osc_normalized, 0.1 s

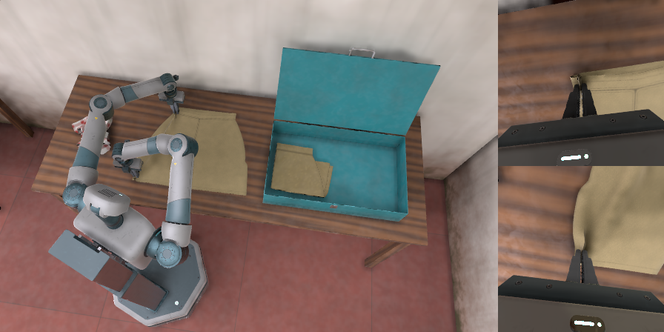R 333 226 818, 1 0 -100, 37 -93 0, 4. L 759 268 817, 0 0 -100, 37 -93 0, 7. Base. Camera -66 -657 2601, 37 20 -91, 50 -87 1

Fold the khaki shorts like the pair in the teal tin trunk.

[0.003, -0.006, 0.066, 0.000, 0.000, 0.000, 1.00, -0.001, -0.003, 0.034, 0.000, 0.000, 0.000, 0.91, 0.000, 0.000, 0.000]
